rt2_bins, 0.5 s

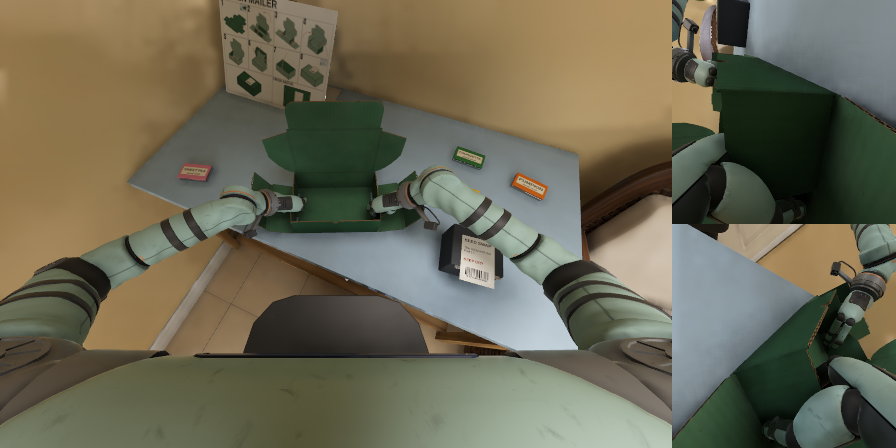R 430 -120 770, 25 0 -97, -1 100 -1, 0, tips 14 35 104, 17 44 105, 6 43 105. L 464 117 768, 60 1 -80, -1 100 0, 0, tips 13 -33 103, 18 -41 105, 3 -42 104. Base. Head 0 57. Camera 125 1 1340, 42 0 -91, 0 -100 0

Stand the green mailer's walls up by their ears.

0 128 128 128 128 128 128 255 128 128 128 128 128 128 128 128 128 132 118 130 129 99 127 255 128 128 128 128 129 127 128 127 129 128 128 128 128 128
